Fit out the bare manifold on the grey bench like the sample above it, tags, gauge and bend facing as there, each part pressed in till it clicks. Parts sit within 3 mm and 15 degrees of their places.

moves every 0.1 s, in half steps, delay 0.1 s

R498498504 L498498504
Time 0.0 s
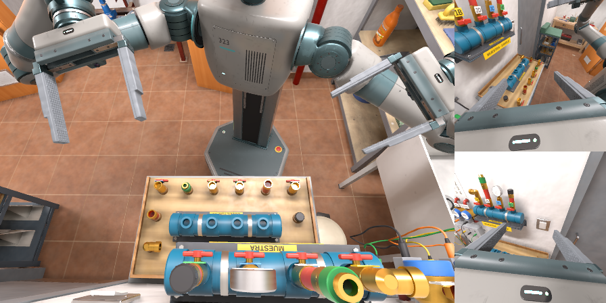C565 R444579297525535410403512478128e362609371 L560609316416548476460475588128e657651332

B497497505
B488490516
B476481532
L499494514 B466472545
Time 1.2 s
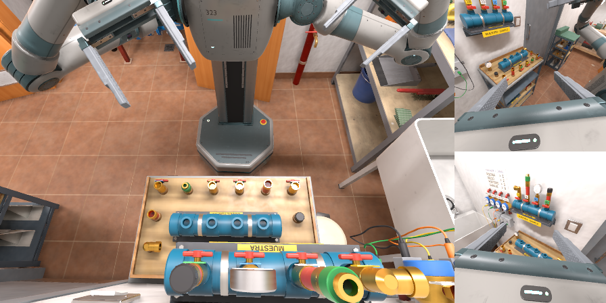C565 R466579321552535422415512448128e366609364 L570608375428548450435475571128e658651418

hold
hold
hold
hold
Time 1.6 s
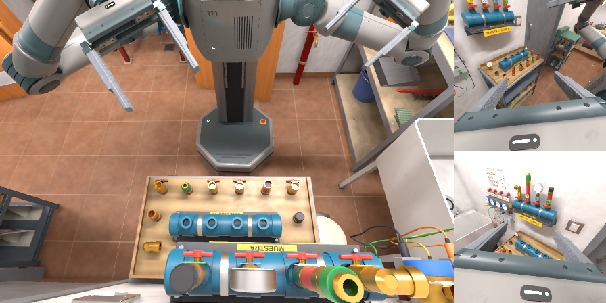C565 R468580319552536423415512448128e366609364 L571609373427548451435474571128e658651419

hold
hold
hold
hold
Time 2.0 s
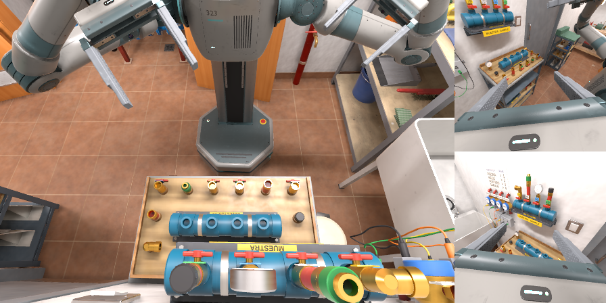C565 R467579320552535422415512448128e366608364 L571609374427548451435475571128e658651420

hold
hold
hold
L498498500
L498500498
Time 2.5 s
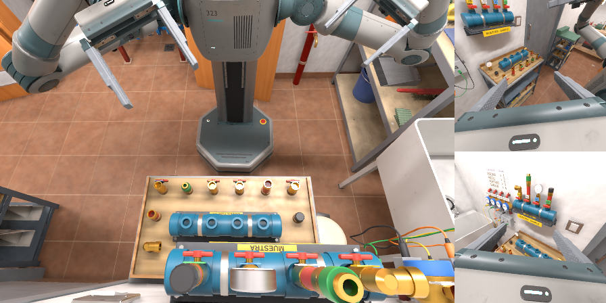C565 R467579320552535422415512448128e366608364 L571609374427548451435475571128e658651420

L498502492502498500500
L497504488504496500500e499502490
L497506482504496502500e495504486
L495508476506494502500e495502480
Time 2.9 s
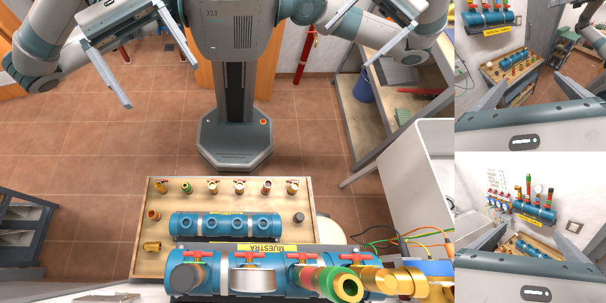C565 R467579320552535422415512448128e366608364 L571609373428548451434474571128e658650419

L494512470508494502500e495504480
L494514466508492502500e495502480
L492516462508492502500e493504474
L492518456510490501500e492502472
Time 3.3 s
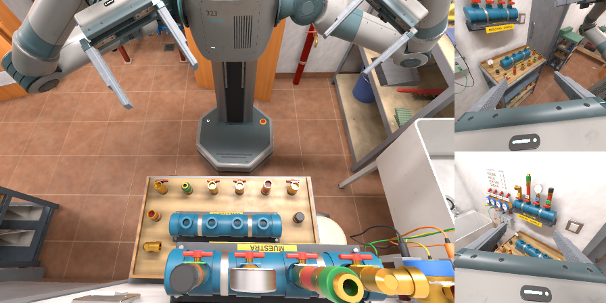C565 R467579320552535422415512448128e366608364 L570611368429550450432471567128e657651416

L489522453510488501500e490504468
L487524449512488499500e492500464
L485528447512488499500e490500464
L485530443512486499500e490500464
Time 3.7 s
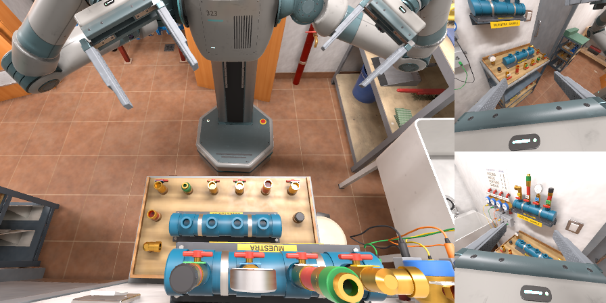C565 R467579320552535422415512448128e366608364 L569615360431552449429466562128e656651412

L483532441512486497500e490500460
L481536439512484497500e488498459
L479538437512484495500e485496453
L477540437512484495500e485496453
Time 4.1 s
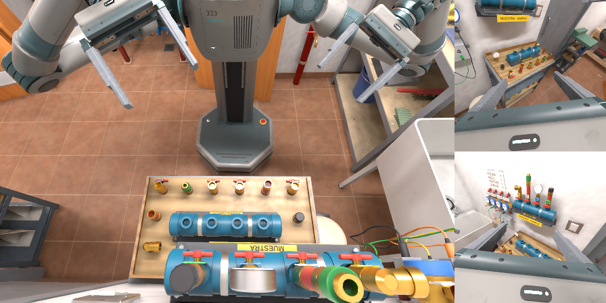C565 R467579320552535422415512448128e366608364 L566620351436556449424463554128e654651406

L475542437510484493500e483494451
L475542437510482493500e483490453
L473544437510482491500e483488451
L473546439508482492500e481486453
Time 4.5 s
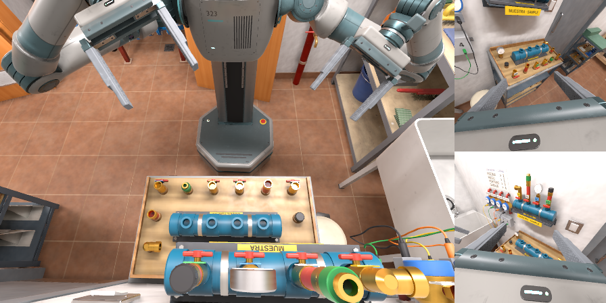C565 R467579320552535422415512448128e366608364 L563627340442562447419462544128e652650398

L473546441507482490500e481486449
L473546443505482490500e481484451
L475546445505482488500e479482449
L475546447503482488500e479478453
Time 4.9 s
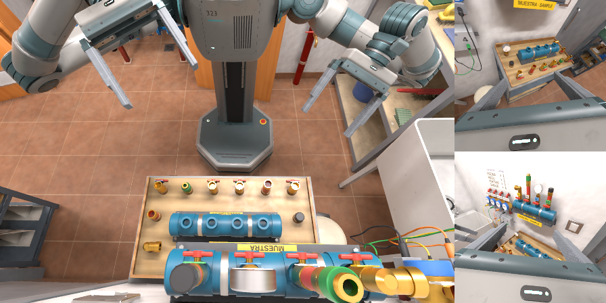C565 R467580320552535422415512448128e366608364 L559635330451567445413464534128e649647390

L477546449501482486500e482476455
L479544451499482486500e482476457
L482542455497484486500e482474461
L486540457497484484500e484474461
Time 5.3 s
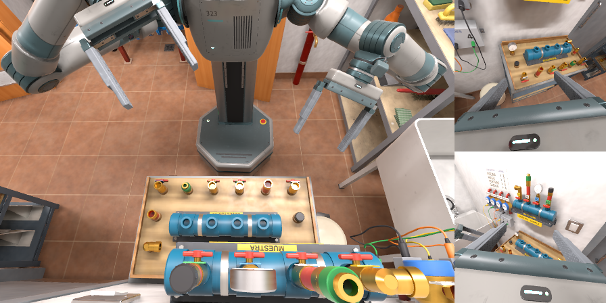C565 R467580320552535422415512448128e366608364 L555642321461572442408470525128e646643383

L488538459495484484500e484472463
L490536462495486484500e480470463
L492534464493486486500e482470469
L496530468493486486500e484470471
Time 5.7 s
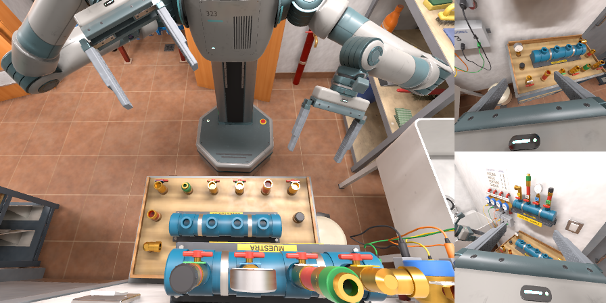C565 R467580320552535422415512448128e366608364 L553649314473573438404479517128e643639377

L498528470493488486500e485472473
L500524472491488486500e487472475
L503522474491490486500e489472479
L503518478491490488500e487472479
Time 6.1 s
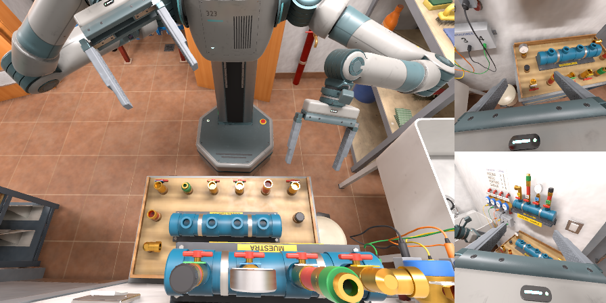C565 R467580320552535422415512448128e366608364 L553654309483573434401487511128e641634373

L505516480491492488500e489474483
L505514482491492488500e491476482
L505512484491494490500e491478486
L505510488494494492500e489482487
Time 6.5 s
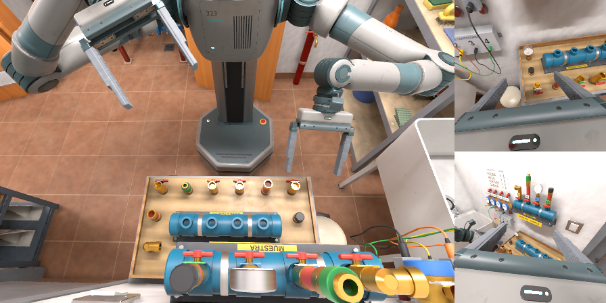C565 R467579320552535422415512448128e366608364 L553657305491570429400494506128e640630370

L505506490494494492500e493484488
L506504492494496494500e494486492
L504504494496496494500e498488492
L504502496496498496500
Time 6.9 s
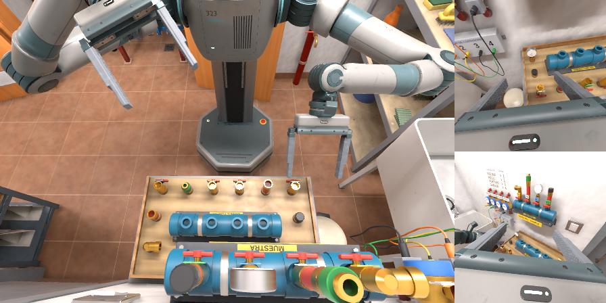C565 R467579320552535422415512448128e366608364 L554659303496568427400498503128e639627368

L502500498
hold
hold
hold
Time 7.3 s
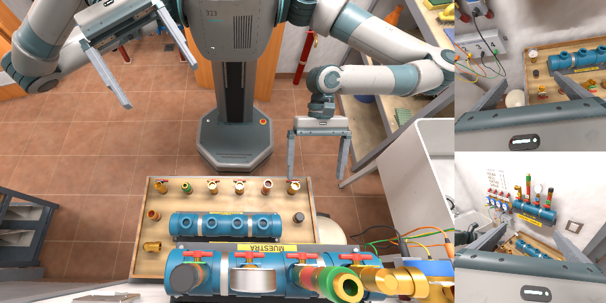C565 R467579320552535422415512448128e366608364 L555659302498567426400500502128e638626368

hold
hold
L498496504
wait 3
R506520498502504502488
R516546493506508504475
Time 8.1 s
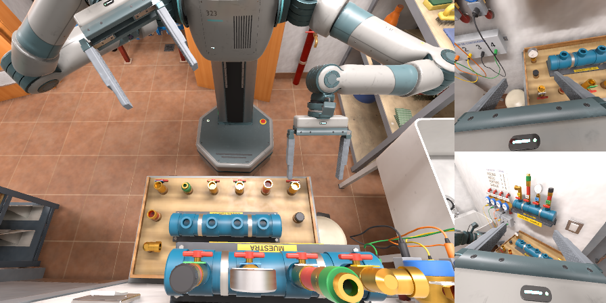C565 R467580320552535422415512448127e366608364 L555659302498567426400500502128e638626367

R527582485510516507500
R535608480512520507488
R541628478515524509500
R545636480517526511488
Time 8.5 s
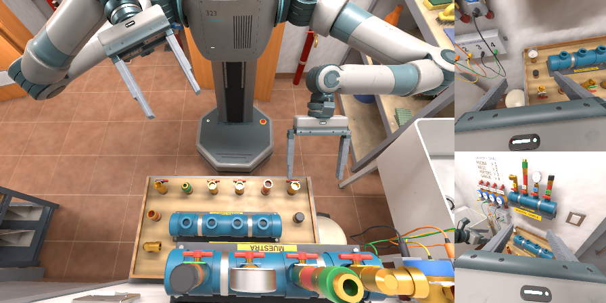C565 R471593317545541421411512456091e370610361 L555659302498567426400500502128e638626367

R547640481517526511500
R547640485517526511488e578524452
R547640487515526511500e566504460
R547638487515526511487e564486464
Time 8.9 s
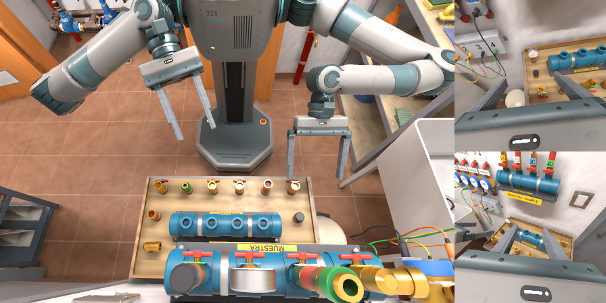C565 R479615313530551420405510470067e382616352 L555659302498567426400500502128e638626367

R547638489513526509500e570474466
R549638489513524509492e574470466
R549638489513524509500e586472465
R549638489513524509500e592472465
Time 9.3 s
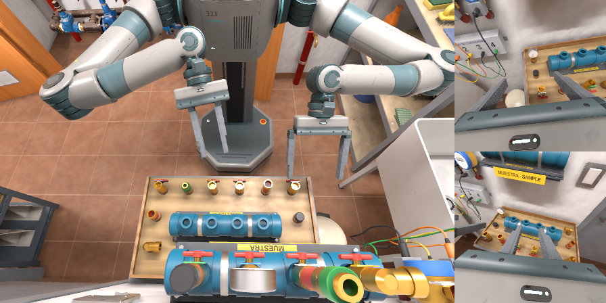C565 R487637311516558420401506485046e393613346 L555659302498567426400500502128e638626367

R547640489513522509500e596484467
R547638489510520507500e601488471
R547632487508516508500e597510475
R545620486506512506500e585536479
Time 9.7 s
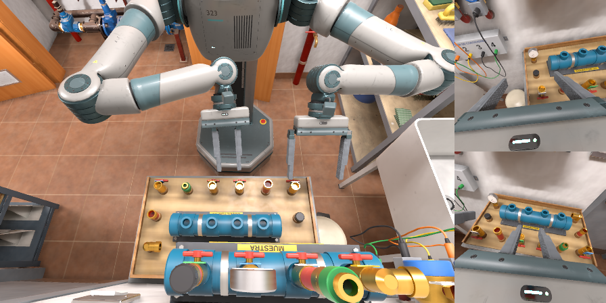C565 R495660309503563423400502497046e409610341 L555659302498567425400500502128e638625367

R535596484e561546487
R525568487502504500500
R514544491
R506522496
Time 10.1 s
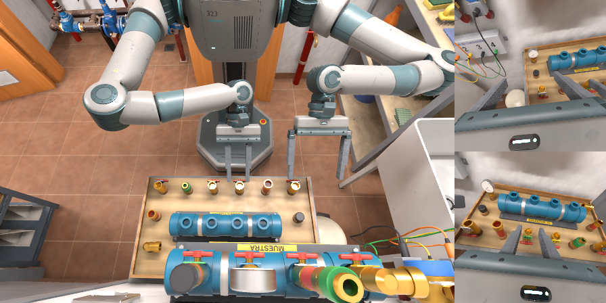C565 R501675306498565424400500502046e420615338 L555659302498567426400500502128e638626367

R502512500
hold
hold
hold
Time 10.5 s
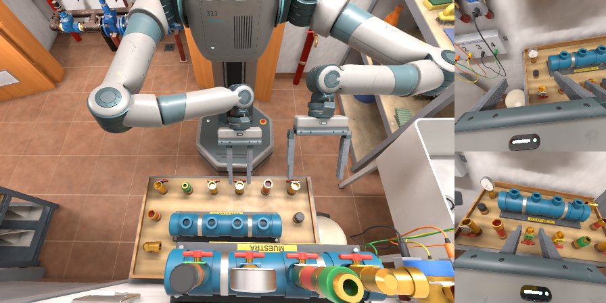C565 R502678305499565424400500502046e422617338 L555659302498567426400500502128e638626367

hold
hold
R496496502
R496494504
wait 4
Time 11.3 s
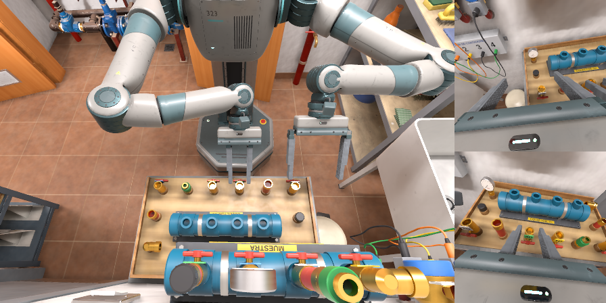C565 R502677305499565424400500502046e421617338 L555659302498567426400500502128e638626367

R497514490 L491518511500500500460
R497530480 L485540517500500500460
R497544474 L481556515500500500460
R497548476 L482558507500500500460e488534493
R497538484 L486542505500500500470e492522494
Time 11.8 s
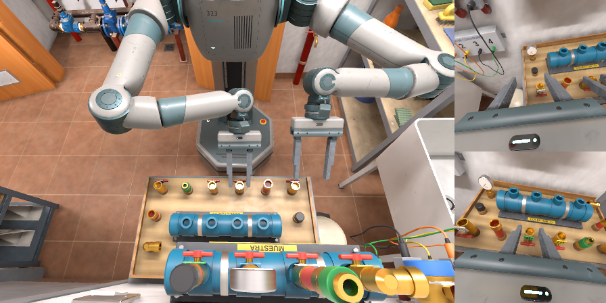C565 R501681303499565424400500502046e421620338 L553664303498567426400500502076e637629367

R498524494500500500500 L492524502
L496508504
R500502502
hold
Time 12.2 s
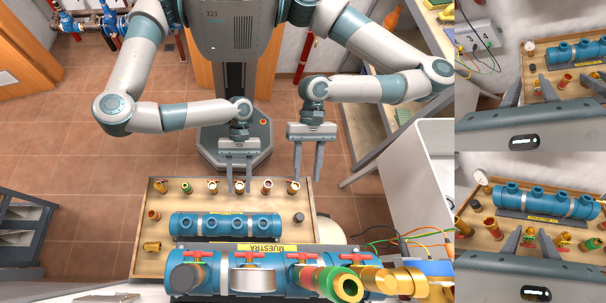C565 R501686301498565424400500502046e421623338 L552670304498567426400500502046e636631366

R498498502500500500460
R498498502500500500460
R498498502500500500469
hold
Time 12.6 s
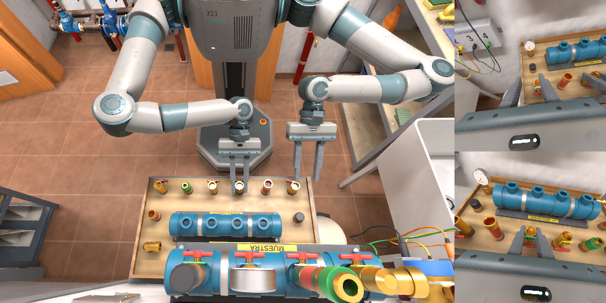C565 R502686301498565424400500502027e421623338 L552670304498567426400500502046e636632366

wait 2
R498494502
R498474502
R496448500e496464498
R483418491e478446503
R467400480e456430508
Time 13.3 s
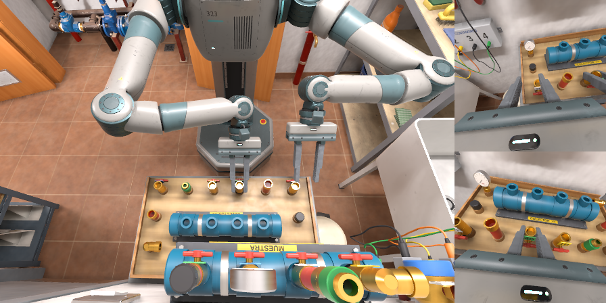C565 R501683301498565424400500502028e421621338 L552670303498567426400500502046e636632366

R440402461e431432518
R417414444e409444525
R400432431e396454534
R392442424
